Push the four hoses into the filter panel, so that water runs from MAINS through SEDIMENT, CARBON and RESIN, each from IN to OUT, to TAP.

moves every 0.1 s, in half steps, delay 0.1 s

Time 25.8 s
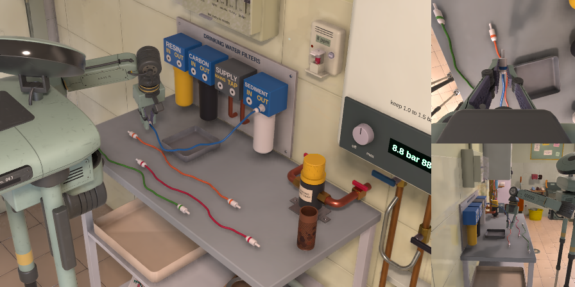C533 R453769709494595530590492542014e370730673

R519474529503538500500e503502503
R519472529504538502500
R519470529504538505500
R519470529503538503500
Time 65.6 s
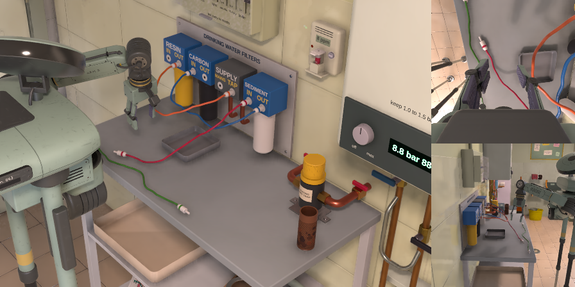C533 R448760695495597525578488562056e365726668

R464534520489464509500
R472536516491466511500
R481536511496472511500
R490528506499480508500
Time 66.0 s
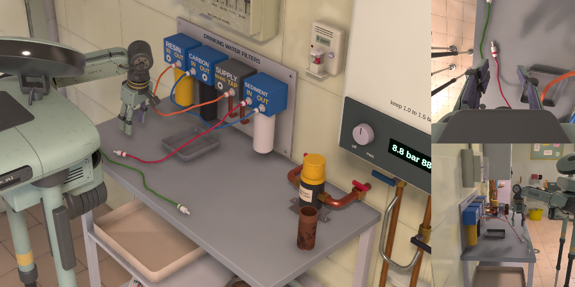C533 R441767698483597515560498580056e365725667

R494516502500490506500
hold
R500500500500500500500
hold
hold
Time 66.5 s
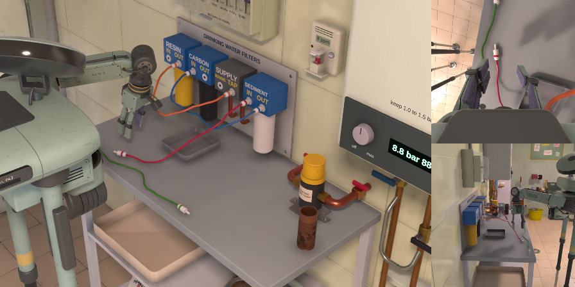C533 R440770699479597513554500584056e366724668

hold
R495520497500498500474
R488542495500494500500
R481560493500492500500
R479564491500492500500e476524494
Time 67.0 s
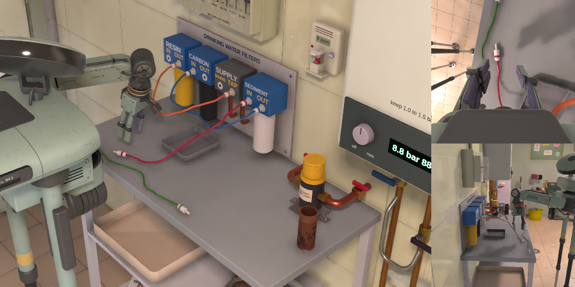C533 R439774698479597513553500585051e365726668

R479564491500492500500e476524494
R482558494500494500500e481524496
R486548499e485522497
R492534499499498498500
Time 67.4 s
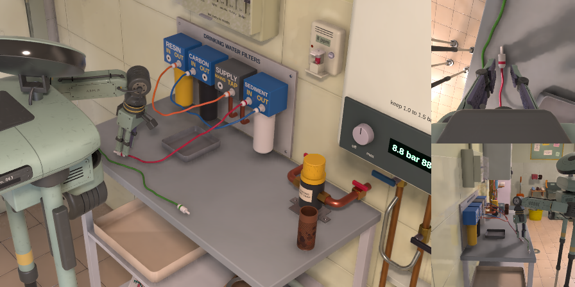C533 R434787697478597512548500588030e360731667

R496518501
R498506501500500500500
R498504501
hold
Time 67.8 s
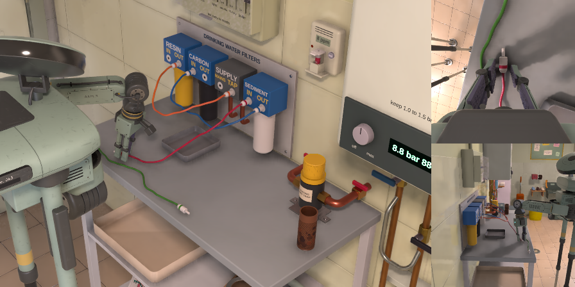C533 R433791697479597511548500588030e359734667

R498504501500500500470
hold
hold
R500504503503500500500
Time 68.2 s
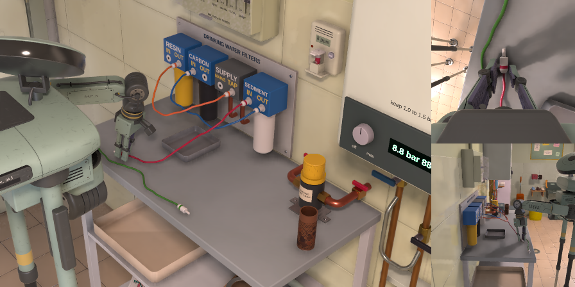C533 R433792697479597511548501588020e359734667

hold
hold
hold
hold
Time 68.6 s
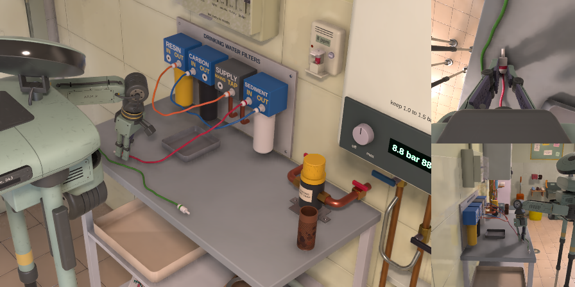C533 R433792697479597511548500588015e359734667

hold
hold
R504478502503502500500
R508454501504506499500
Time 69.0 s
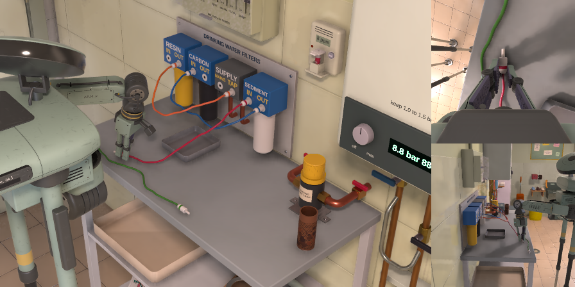C533 R433791697479597511548500588015e359734667

R514442498507512499500
R518446500509520498500
R523446502509530498500e506480495
R527442504509536498500e505482496
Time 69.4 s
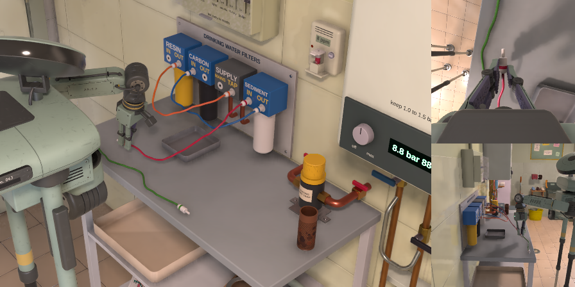C533 R436780697482596519557495582015e360730666

R527440504506538498500e506486498
R526442506506540498500
R525446508504540499500
R525446508504540499500
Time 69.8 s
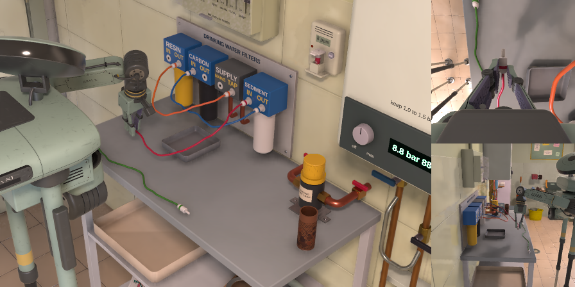C533 R442768698490596528578490562015e361727665

R525448508504540499500
R525448508504540499500
R528452508506540500500
R531454508504540502500e516492510
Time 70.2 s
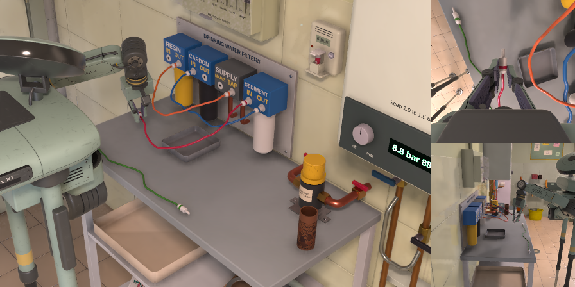C533 R447757699499595532592489537015e363728667

R535460510504540502500
R540464510503540503500
R545470509503540503500
R549472508502540506500
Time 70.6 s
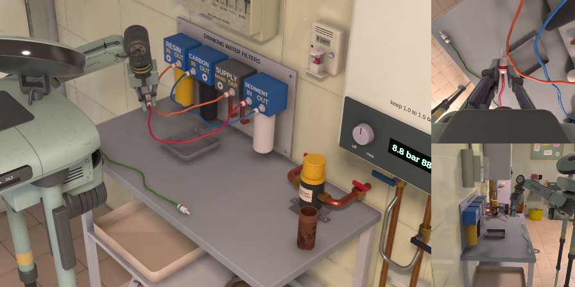C533 R455748701507594533599490509015e367727670

R552476509502538506500
R556480510502540506500e545492522
R559486511500540506500e547492521
R562488511500540506500
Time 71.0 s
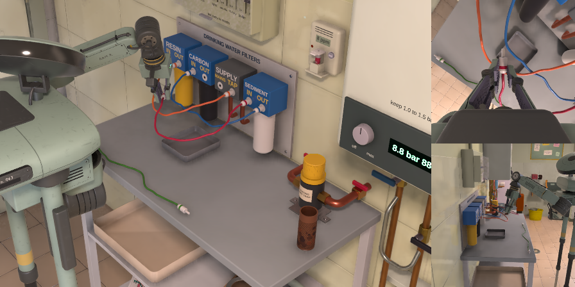C533 R467743703512594531597495477015e379725676

R566490510500540506500
R566494510500540506500
R567496511500540506500
R568500513498540504500
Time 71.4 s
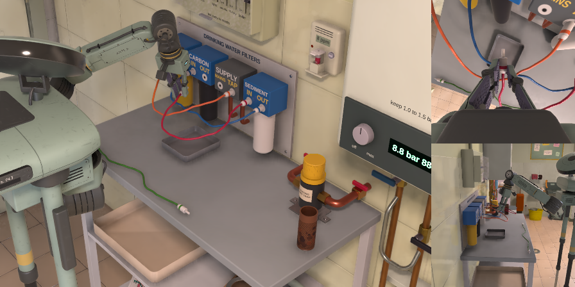C533 R479742705516595526588499452015e388725680

R565506518500538503500e557504517
R556510523503536503500e546506514
R542510525504530502500e533510511
R528510521503522500500e521512509
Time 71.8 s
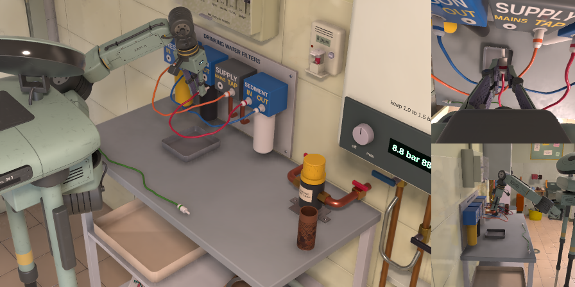C533 R492743709519596522572501430015e400726684

R514508514503512500500
hold
hold
hold
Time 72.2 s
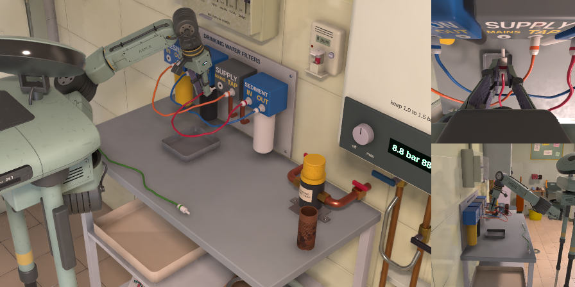C533 R495745712520595522566503425015e403728685

R512498508
R521496516
R524498516
R519498516
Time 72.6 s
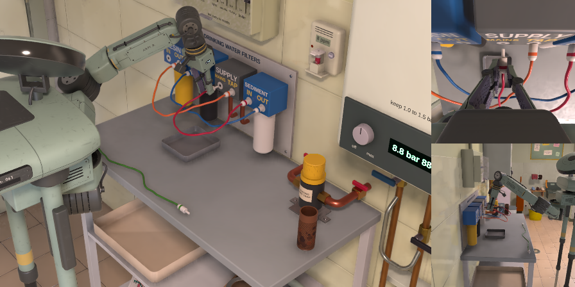C533 R498744714520596521567502425015e406727686

R520500517500500497500
R521500519502500496500
R527502522505500493500
R528500524506500492500
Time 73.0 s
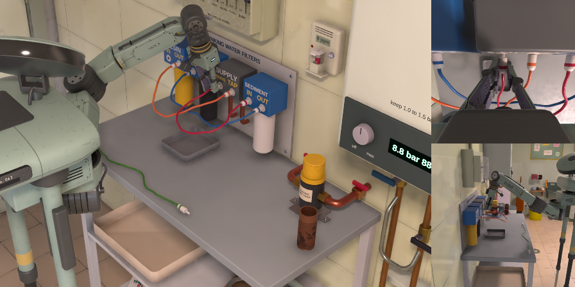C533 R501744717521596521567502425015e410728686

R527502522
hold
hold
R508500506502500496500e492494496
R499498498500500497500
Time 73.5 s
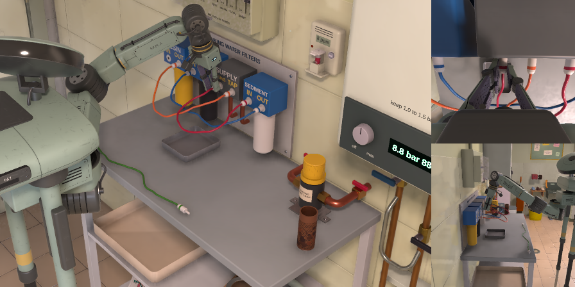C533 R502744717521595521566502425015e412728686

R497498497500500500500
hold
hold
R499498498500500500510
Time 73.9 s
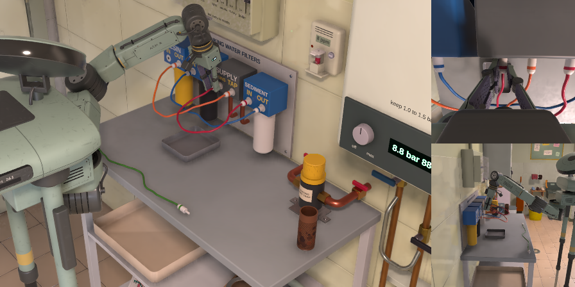C533 R502744717521595521566502425015e411727686

R499498498500500500506
hold
hold
R500502500
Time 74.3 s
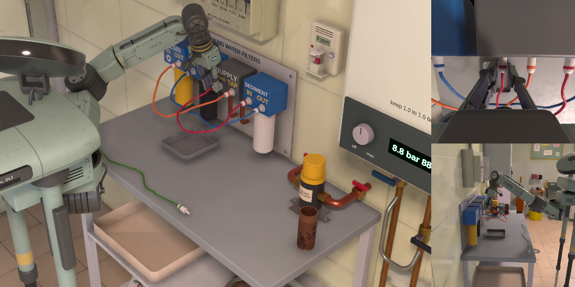C533 R502744717521595521566502425021e411727686

hold
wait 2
R488480492500498500509
R473462484500496497500
R452464478500490497500
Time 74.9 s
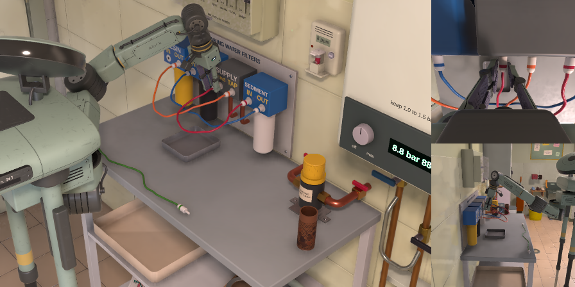C533 R501743717521595521567502426021e410726685

R432480479500480497500
R415496480502470496500e418496483
R399504480502464496500e404500476
R396512483500462497500e407504474
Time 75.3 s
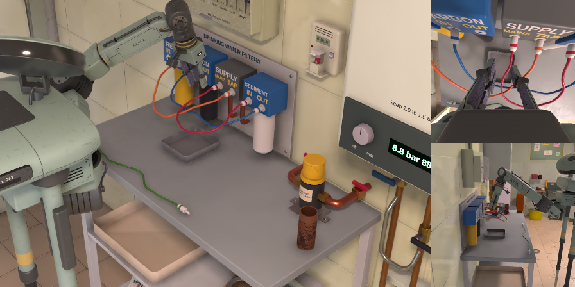C533 R488738712521595525576501435030e398725683

R399518489499460498500e414510473
R405522494499460498500e423510471
R410526495499460498500e430512470
R413530500497460500500e437512469
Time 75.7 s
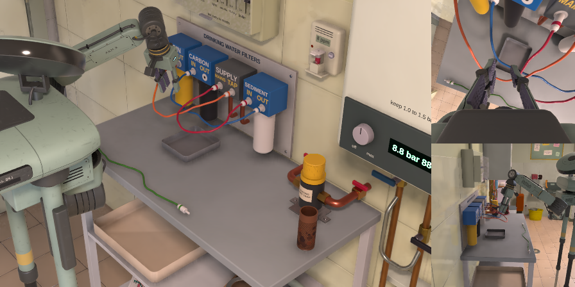C533 R467741710515594531591499459030e380727677

R417532504498460501500e440508467
R423534508498460501500e444488456
R426536508498460501500e447480450
R426540508497460503500e454492458
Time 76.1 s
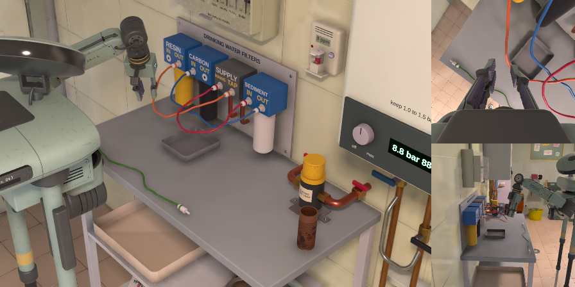C533 R450748710506594534599498487030e366728670

R426542508497460503500e460506468
R426544508497460503500e463512471
R426546508496460501500e464516473
R428546508494462502500e468516475
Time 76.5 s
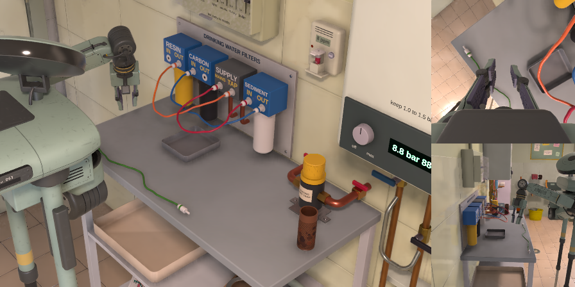C533 R434756712495595532599500516030e357728662

R428550508494460502500e472514476
R431552506493460504500e475514479
R434552506491462502500e476516481
R437556506491462505500
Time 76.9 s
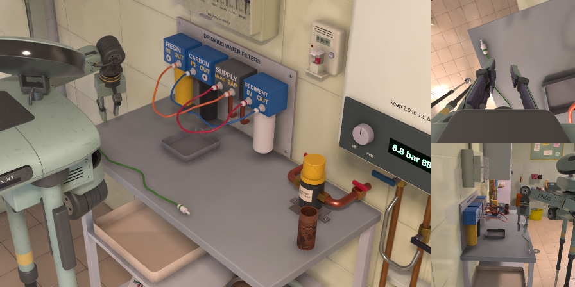C533 R417768714485596524589503546030e350732656

R446556507492464506500
R463550505494472508500
R478538505498480507500e504488499
R491520502500488506500e506480498
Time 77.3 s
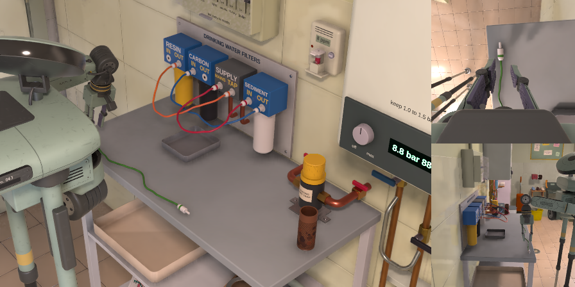C533 R408778715477596515577508564030e348735656

Re503488497
hold
hold
hold
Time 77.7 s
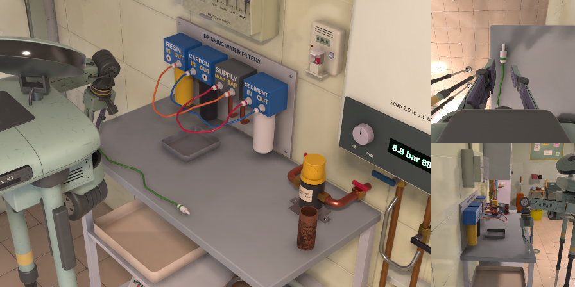C533 R407781715474596513573510568030e349732655

hold
R495516504500502500500
R490534506500504500500
R488544508
R488544508500502500500
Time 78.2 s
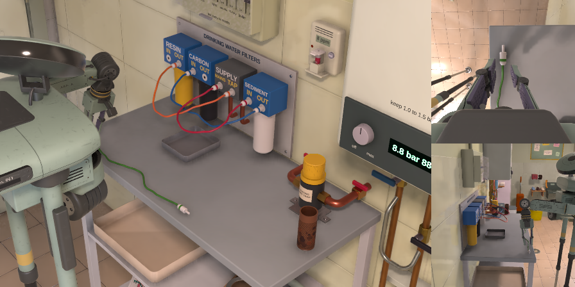C533 R405785716474596514574510567030e348735655

R488538505e492514496
R493528504
R496514501
hold
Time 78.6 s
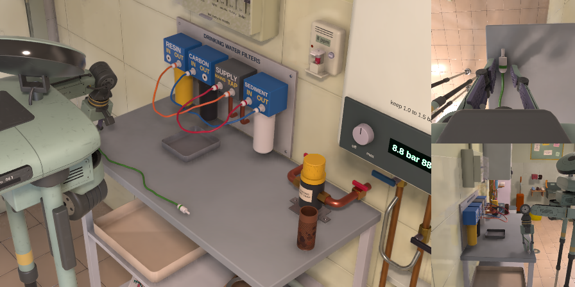C533 R404792717474596514574510566030e347737655

R498506501500500500470
hold
hold
hold
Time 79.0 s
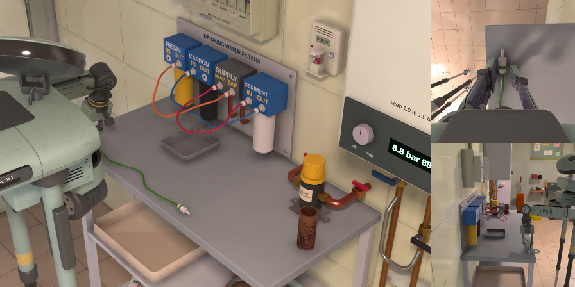C533 R403792717475596514574510566024e346738655

hold
hold
hold
hold
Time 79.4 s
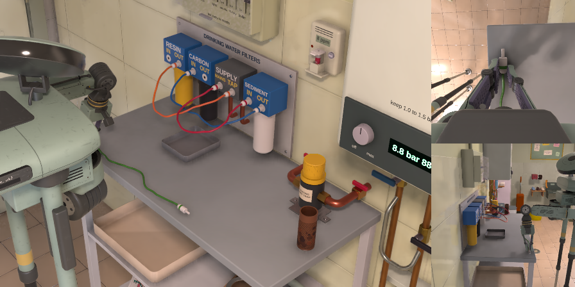C533 R403792717474596513574511566015e347738655

hold
R504504505
hold
hold
R510478505503502497500
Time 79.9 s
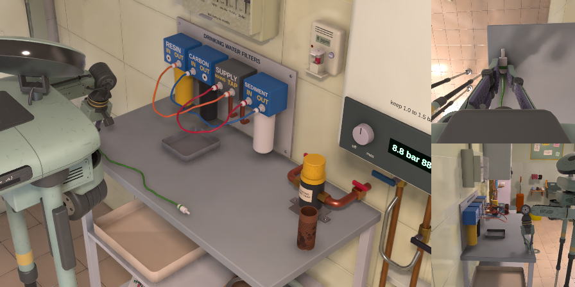C533 R403792717474596513574511566015e347737655

R521452509503508497500
R537430513503518497500
R555424522503526497500e531466521
R568422531505534496500e539464527
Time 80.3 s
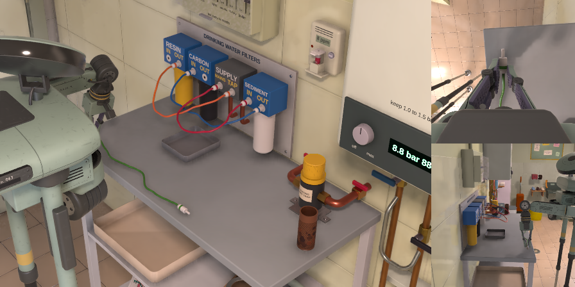C533 R407783719477596517579509561015e349735656

R572420539506538498500
R570424546506540498500
R568430552506540498500
R563440559507540499500e548484535
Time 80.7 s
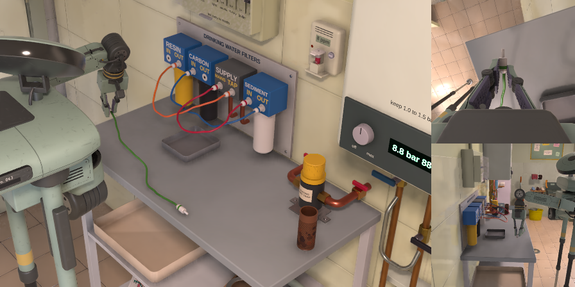C533 R422767726484595525592505539015e358728663

R557446564507540499500e551482533
R552452577506540500500e554490536
R545462587506538500500e558498537
R539476598504538502500e562504539
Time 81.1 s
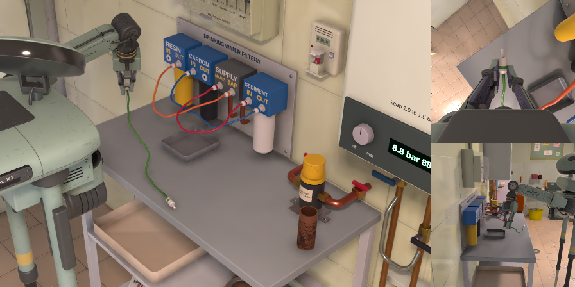C533 R434755740493595531599504511015e369726671

R532484606503540503500e568508540
R524492608503540503500
R517496601501540502500
R516496581501538502500
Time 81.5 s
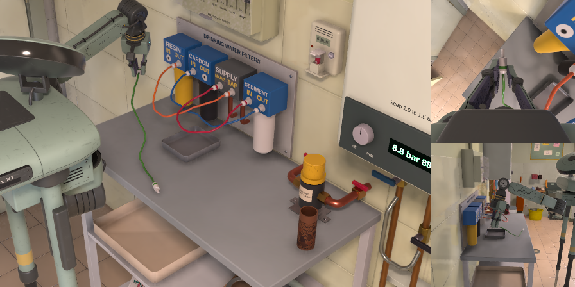C533 R441751761500594533598506483015e384727679

R517490557501540504500
R515486524501540504500
R513480494498538504500
R509476458498536504500e478486490
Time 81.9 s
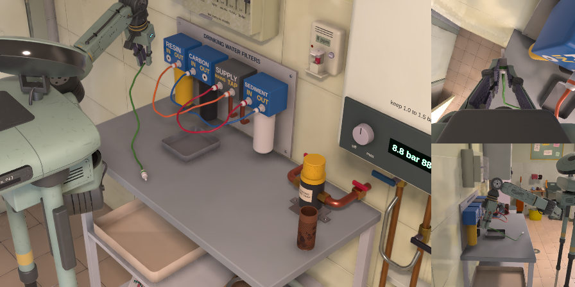C533 R445749773508595531589507455015e397728684

R511472433497536505500e460484481
R513476432495532504500e463490484
R518486450496528501500e483500496
R527502482496524498500e505504503
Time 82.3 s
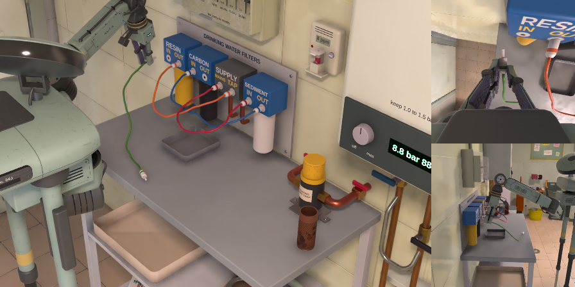C533 R447743762512595527575509434015e391726681

R529510504496518498500
R521506509497510500500
hold
hold
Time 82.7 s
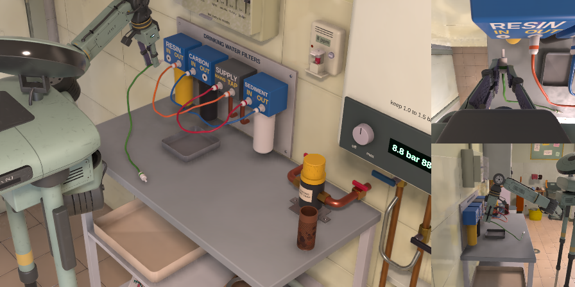C533 R453744760516596523565507425015e394727683

hold
hold
R511500509
R520498517502500499500
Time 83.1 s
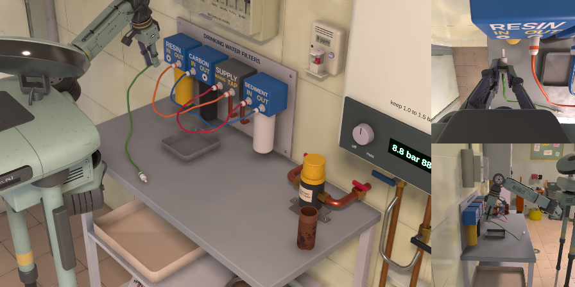C533 R453744761516596523565507425015e394726683

R524498519503500500500
R520498517
R519498516502500499500
R521502519503500497500
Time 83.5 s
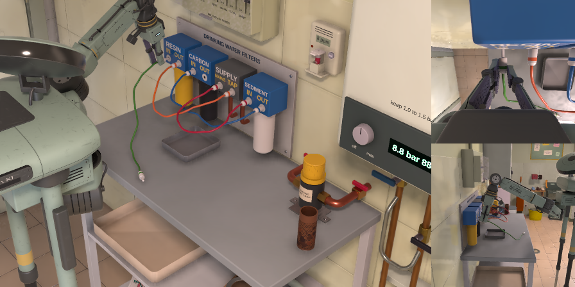C533 R457744764516596524565508425015e400726684

R528502524506500495500
R529504525506500495500
R528504524
R525504521508500494500
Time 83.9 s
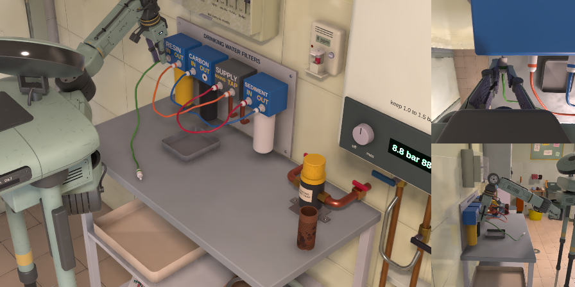C533 R459744766516596523565507424015e405726685

hold
hold
R509502508505500496500
R498500501502500499500
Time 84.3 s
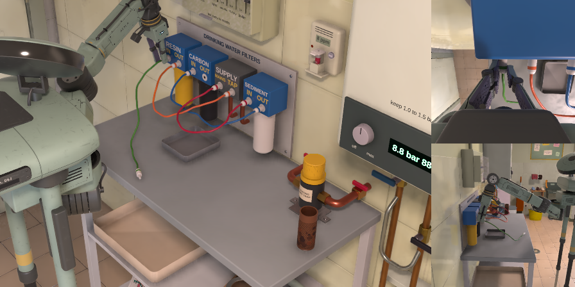C533 R459744766517596524565507425015e406727685

R497500500
R499500498500500500500
hold
hold
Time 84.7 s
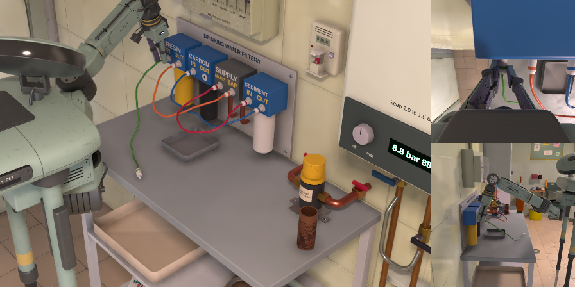C533 R459744766517596524565507425015e404727685

R499500498500500500510
R499500498500500500506
hold
hold
hold
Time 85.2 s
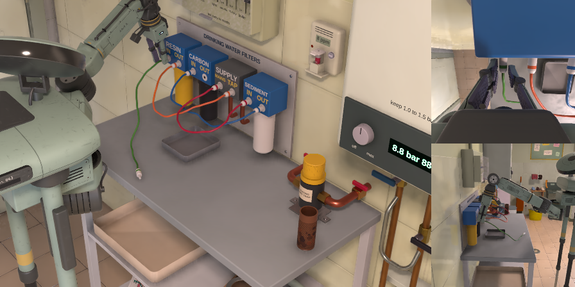C533 R459744766517596524566508425021e404727685

hold
R492478491500502500509e494484492
R485460479501504502500e486474486
R482460466505510503500
R483478462507518505500
